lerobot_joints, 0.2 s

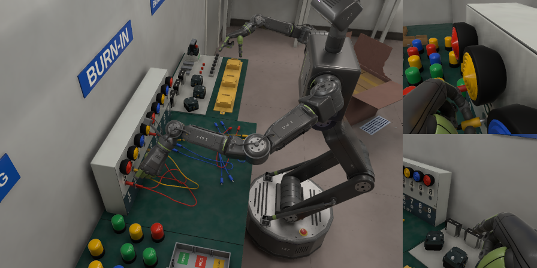R joints -4 70 16 110 106 -52 -2, 446 -325 235, 13 55 -83, 92 25 31, 72, tips 15 -12 123, 16 105 124, 6 44 75, -10 40 66, -21 39 60. L joints 62 42 -55 60 17 -71 122, 682 490 133, 61 2 -80, 2 -100 -1, 1, tips 16 -35 106, 20 -56 108, 7 -45 63, -10 -43 56, -22 -42 51. Torso joints 403. Base. Camera 300 1200 1030, 14 -73 -67, -98 -20 1
{"right_j1.pos": -4.4, "right_j2.pos": 70.5, "right_j3.pos": 15.8, "right_j4.pos": 109.9, "right_j5.pos": 105.8, "right_j6.pos": -52.3, "right_j7.pos": -1.7, "right_grip.pos": 75, "right_thumb_x.pos": 15.1, "right_thumb_y.pos": -12.3, "right_thumb_z.pos": 123.0, "right_index_x.pos": 15.5, "right_index_y.pos": 105.5, "right_index_z.pos": 123.8, "right_middle_x.pos": 5.9, "right_middle_y.pos": 43.9, "right_middle_z.pos": 74.6, "right_ring_x.pos": -9.9, "right_ring_y.pos": 40.1, "right_ring_z.pos": 66.4, "right_little_x.pos": -21.1, "right_little_y.pos": 39.2, "right_little_z.pos": 60.1, "left_j1.pos": 61.8, "left_j2.pos": 42.2, "left_j3.pos": -54.8, "left_j4.pos": 60.1, "left_j5.pos": 17.5, "left_j6.pos": -71.2, "left_j7.pos": 122.1, "left_grip.pos": 1, "left_thumb_x.pos": 16.4, "left_thumb_y.pos": -35.2, "left_thumb_z.pos": 106.1, "left_index_x.pos": 19.9, "left_index_y.pos": -56.1, "left_index_z.pos": 108.1, "left_middle_x.pos": 6.8, "left_middle_y.pos": -45.2, "left_middle_z.pos": 62.6, "left_ring_x.pos": -10.2, "left_ring_y.pos": -42.8, "left_ring_z.pos": 56.1, "left_little_x.pos": -22.1, "left_little_y.pos": -41.6, "left_little_z.pos": 50.8, "t1.pos": 403.4, "forward.pos": 0.0, "left.pos": 0.0, "turn_left.pos": 0.0}

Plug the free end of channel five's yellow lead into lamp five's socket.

{"right_j1.pos": -4.5, "right_j2.pos": 70.5, "right_j3.pos": 15.9, "right_j4.pos": 109.9, "right_j5.pos": 105.8, "right_j6.pos": -52.3, "right_j7.pos": -1.8, "right_grip.pos": 75, "right_thumb_x.pos": 14.9, "right_thumb_y.pos": -12.0, "right_thumb_z.pos": 123.1, "right_index_x.pos": 15.7, "right_index_y.pos": 105.6, "right_index_z.pos": 124.2, "right_middle_x.pos": 5.9, "right_middle_y.pos": 43.9, "right_middle_z.pos": 74.5, "right_ring_x.pos": -10.0, "right_ring_y.pos": 40.4, "right_ring_z.pos": 66.4, "right_little_x.pos": -21.4, "right_little_y.pos": 39.3, "right_little_z.pos": 60.3, "left_j1.pos": 62.2, "left_j2.pos": 42.0, "left_j3.pos": -54.7, "left_j4.pos": 60.2, "left_j5.pos": 17.5, "left_j6.pos": -71.6, "left_j7.pos": 121.7, "left_grip.pos": 0, "left_thumb_x.pos": 19.4, "left_thumb_y.pos": -50.2, "left_thumb_z.pos": 98.1, "left_index_x.pos": 21.9, "left_index_y.pos": -41.1, "left_index_z.pos": 99.1, "left_middle_x.pos": 6.8, "left_middle_y.pos": -45.2, "left_middle_z.pos": 63.0, "left_ring_x.pos": -10.7, "left_ring_y.pos": -42.3, "left_ring_z.pos": 56.8, "left_little_x.pos": -21.5, "left_little_y.pos": -41.7, "left_little_z.pos": 51.5, "t1.pos": 403.4, "forward.pos": 0.0, "left.pos": 0.0, "turn_left.pos": 0.0}
